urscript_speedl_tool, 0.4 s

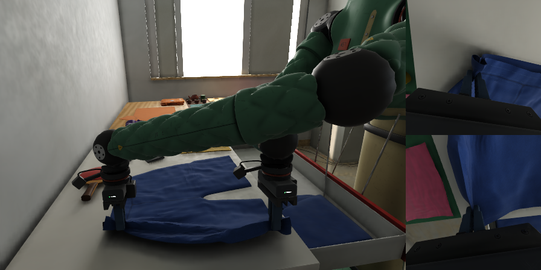R 167 392 493, 2 99 -11, -16 12 98, 4. L -222 419 534, 0 100 -8, -16 8 98, 8. Base. Camera 1285, -1 32 95, 100 2 0

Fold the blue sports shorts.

speedl(in_tool([0.001, 0.060, -0.158, 0.25, 0.00, 0.00]), a=5) # right
rq_move(251) # right
speedl(in_tool([0.003, 0.042, -0.087, 0.22, 0.06, 0.00]), a=5) # left
rq_move(243) # left
set_base([0.000, 0.000, 0.000])
